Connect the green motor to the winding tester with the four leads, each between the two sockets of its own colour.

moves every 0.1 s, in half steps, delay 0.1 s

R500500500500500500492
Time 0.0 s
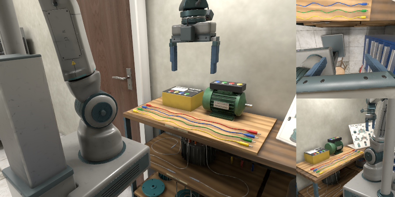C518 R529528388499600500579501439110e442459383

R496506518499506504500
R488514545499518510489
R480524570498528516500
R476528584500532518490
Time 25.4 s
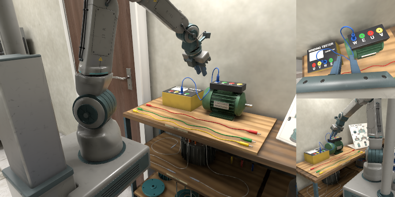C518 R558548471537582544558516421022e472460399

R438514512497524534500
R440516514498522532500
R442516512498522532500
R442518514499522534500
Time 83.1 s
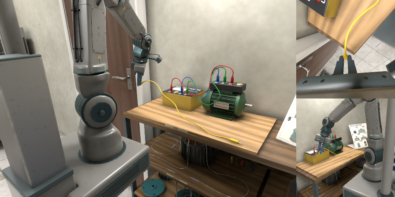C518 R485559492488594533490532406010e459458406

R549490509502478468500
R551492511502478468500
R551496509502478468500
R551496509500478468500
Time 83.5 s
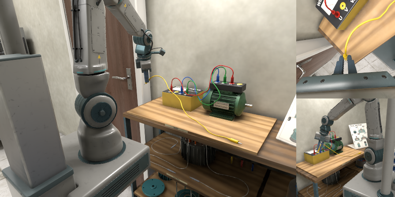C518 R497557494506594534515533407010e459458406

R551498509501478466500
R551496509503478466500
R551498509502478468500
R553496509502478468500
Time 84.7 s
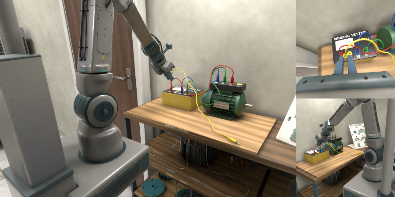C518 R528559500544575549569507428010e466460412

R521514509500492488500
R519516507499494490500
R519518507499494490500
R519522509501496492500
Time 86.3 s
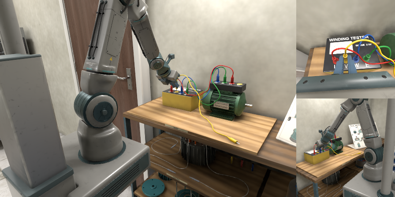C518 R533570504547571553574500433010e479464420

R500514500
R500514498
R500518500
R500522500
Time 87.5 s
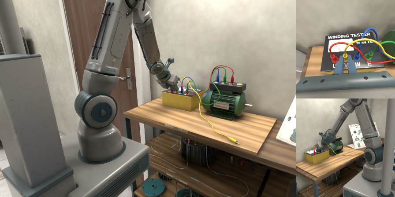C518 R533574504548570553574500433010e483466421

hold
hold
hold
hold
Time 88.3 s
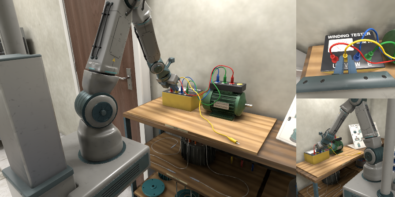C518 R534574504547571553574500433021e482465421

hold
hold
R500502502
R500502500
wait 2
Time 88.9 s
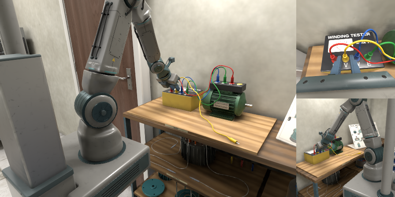C518 R534574503547571553574500433022e482465421

hold
R485476478498500500500
R471454460
R475458464
R492484485e491492477
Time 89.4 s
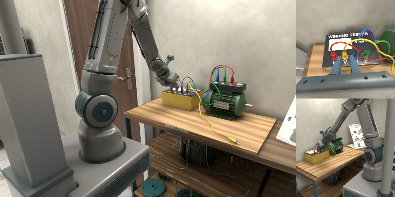C518 R531570500547571552574500433022e476462416

Re518502484
Re524504485
Re524504485
Re526504485
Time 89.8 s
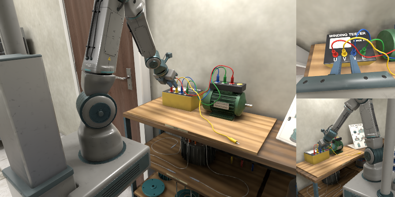C518 R530568498547571552574500433022e477462412

Re528504484
Re533506482
Re535508479
Re542512475
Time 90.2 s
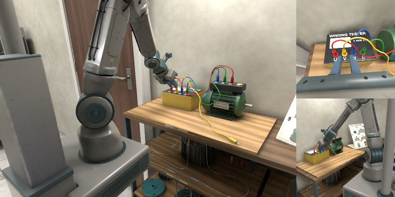C518 R530568498547571552574499433022e484463408

R500500498e546514474
Re552518471
Re559524470
R501498494498498502500e547522468
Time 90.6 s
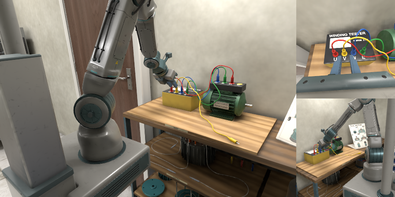C518 R529568498547571552574499433022e494467402

R502488470488494502500e484492470
R499476445479490503500e423466471
R501470436475486503500e437472459
R511480435471484504500e501502436
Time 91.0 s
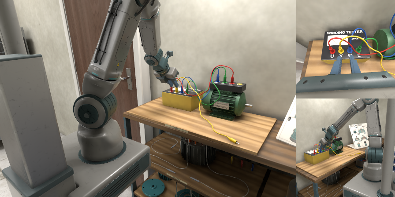C518 R529564490544577547578494437022e486463395

R525490433467482506503
R528496429465480507500
R528498431463480507500
R532502432463480507500
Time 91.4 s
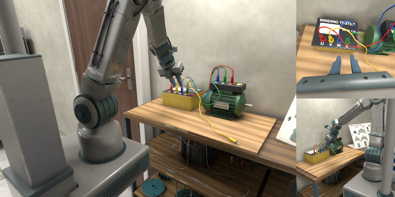C518 R533562478536586535584486448025e494468383

R535504434463480505500
R535504434463480505500
R535504436463480505500e532524486
R535506436465480505500
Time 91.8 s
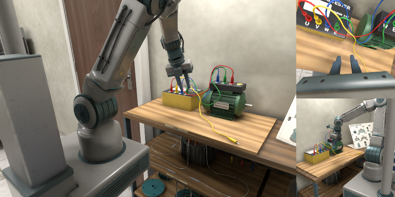C518 R540562464529594517591479465025e502474376

R535506434465480505503
R535504434463482505500
R535504436463482505500
R537504436463482505500e519510507
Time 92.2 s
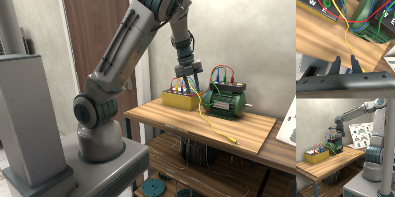C518 R547563451523597496596476484028e507478374

R535504434463480505500e519512507
R537504436463482505500e517510508
R535508438465482505500e516510512
R535512438465482505500e516512512
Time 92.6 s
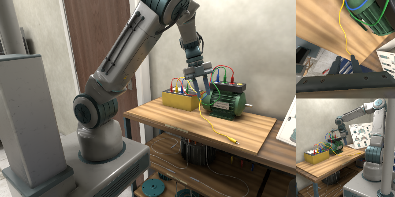C518 R555564436521594472598480506028e512480376

R533518438463480505500e520514513
R533524440463480505500
R532530444465480505500
R529538448465482505500
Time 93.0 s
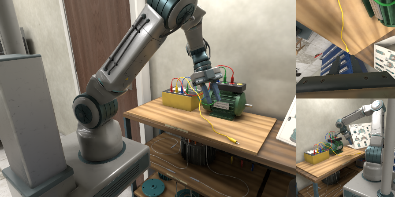C518 R562568424522585452596488523028e516484379

R525546453465482505500
R522558457469484504500e540538516
R519564462477488503500e539542507
R512558469488494502500e532536502
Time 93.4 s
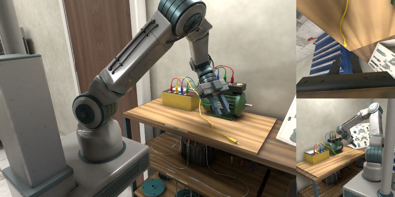C518 R566577415526574438593497536028e522488382

R508542483494496499500e520524499
R503520492
R500506498500500500500
hold
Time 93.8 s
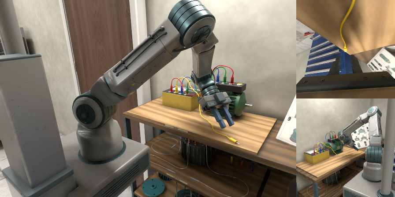C518 R568586411528570434592500539028e527494382

hold
R504516488
R509532479
R512540471
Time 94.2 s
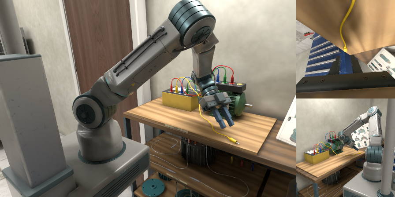C518 R569588409527570434592500539028e527495381

R512538473
R507530479
R506522485
R503512492e505510491
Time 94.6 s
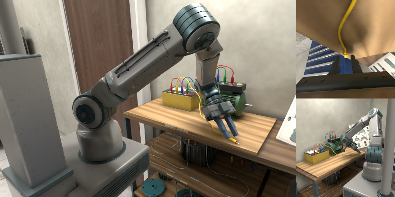C518 R571595404527570434592500539028e529498379

hold
R500500500
hold
R500500502500498500472
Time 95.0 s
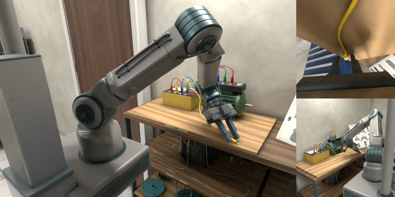C518 R571596404527571435592500539028e530499378

R500500500
R500500500500500500500
hold
hold
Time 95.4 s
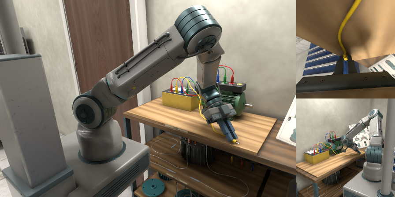C518 R571596404527571435592500539011e530499378

hold
R500462500502502498500
R500426500508504499500e460452482
R498408500519510497500e442440466
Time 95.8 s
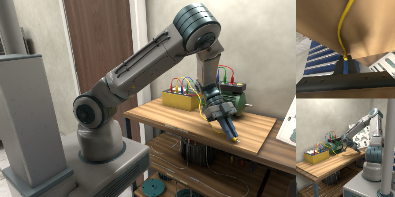C518 R571591404527571435592499538011e529498378

R498414498529514496500e437444457
R500418498533518494500e434448454
R498422500535520495500e436456455
R498428500535520495500e437464457
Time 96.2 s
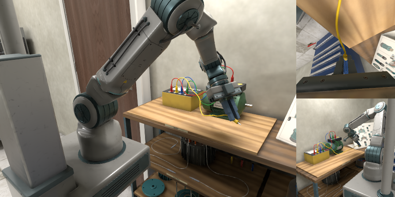C518 R571572404523583450596488525011e513484368

R500428500535518495500e439470457
R500428500535518495500e443476460
R500428502535520495500e447482462
R503430510535520495500e456488468
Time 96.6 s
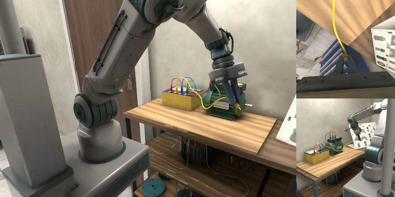C518 R571557404521593469598480508011e501478360

R507432519535518495500e468494471
R514438530535518495500
R519446539535520495500
R525458550535520495500
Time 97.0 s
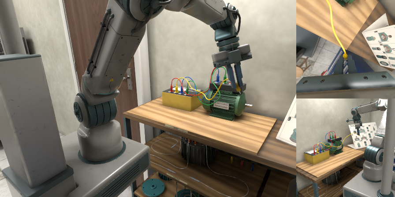C518 R573544410522597490597477489011e496478356

R528468558535518493500
R529480565535518493500
R531488567535518495500e525518495
R531494567537520495500e529520496
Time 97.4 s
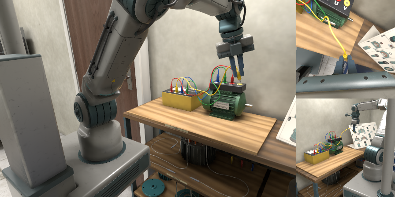C518 R578540421526596508593477473011e498479356

R533496567537520495500e525518497
R531494567535520493500e520514501
R531494569535518493500
R533496569535518493500
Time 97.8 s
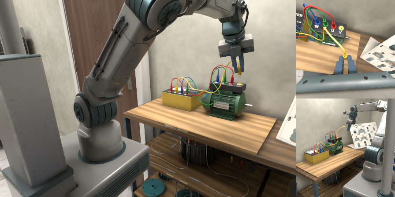C518 R585539434533590528587482455011e503482356

R533500567537518495500
R533504567535518495500
R533512567535518495500
R533526565531518494500
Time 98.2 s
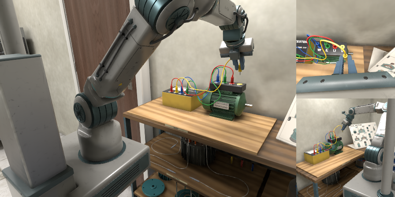C518 R593540450542578546579494439011e509485359

R534540559525514493500e528510528
R526548544515508496500
R519546527506504499500
R509528509
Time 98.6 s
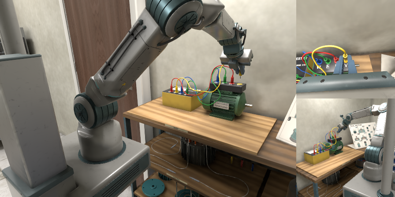C518 R599548460547571552574500433011e514487364

R502510502
hold
hold
hold
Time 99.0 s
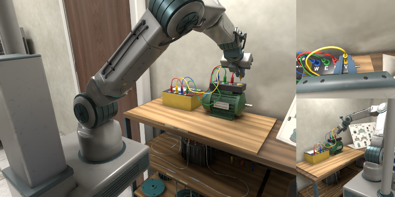C518 R599550460547571552574500433011e515487365

R500500500
R500502500
R498506502
R497510504
R498512502
R500512500
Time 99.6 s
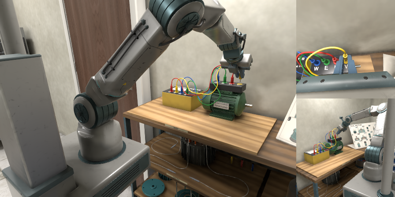C518 R599551460547571552574500433011e515487365

R500512500502500500500
R500514500
R500514500
R500516500
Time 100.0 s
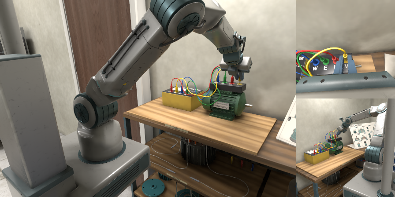C518 R599553460547571553574500433011e515487365

R500520500
R500524500
R500530498498500502500
R500534498
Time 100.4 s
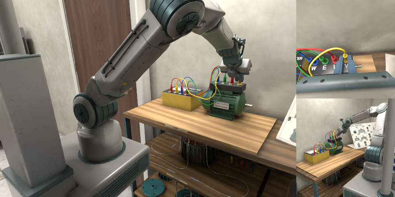C518 R598555460548569554574500433010e515487366

R500534498
R500522500
R500512500
R500504500
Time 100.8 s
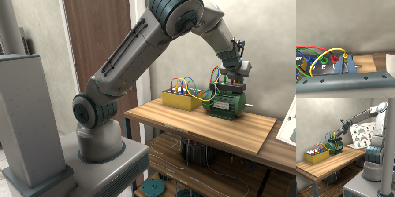C518 R598556460549569554574500433010e515487366

R500500500
R500496500
hold
hold
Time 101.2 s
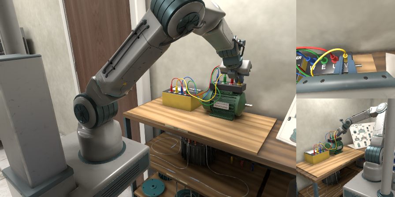C518 R599556460547571552574500433010e516487366

R500496500500500500512
hold
hold
hold
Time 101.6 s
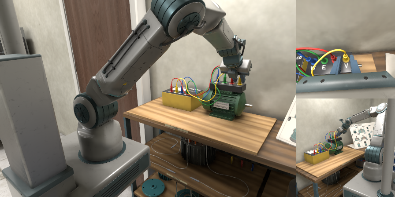C518 R599556460547571552574500433022e516487366

R493492493
R477468475
R460444454500500500516e451482449
R448428440e436480435
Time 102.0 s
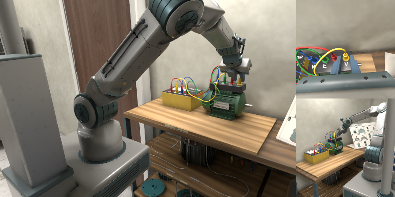C518 R596552457547571552574500433022e510485361

R444428436500500500528e428482434
R444432438
R449444445
R460456454
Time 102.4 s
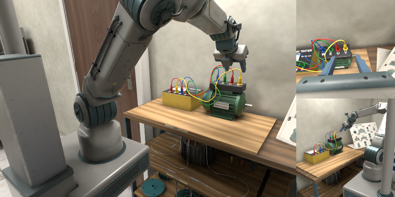C518 R584537445548571552574500433055e495481349

R472472470
R486486486
hold
hold
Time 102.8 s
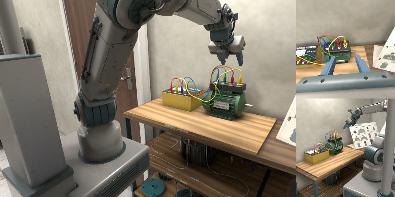C518 R579532439547571552574500433055e491481346

hold
hold
hold
hold
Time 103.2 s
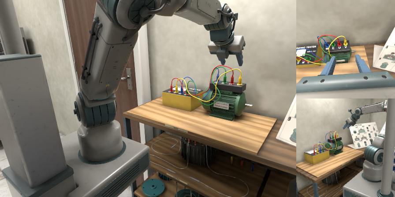C518 R580532439547571552574500433055e491481346

hold
hold
hold
hold
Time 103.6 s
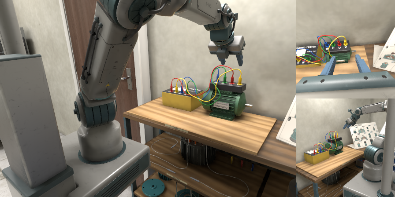C518 R580532439547571552574500433055e491481346

done
